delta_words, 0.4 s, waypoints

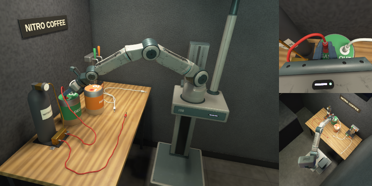R -429 512 973, -78 63 5, 6 0 100, 14. Base. Camera 738, 2 45 89, 100 -4 0

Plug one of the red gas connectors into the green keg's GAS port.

R down 34 tipright 1 close 14 B500500500
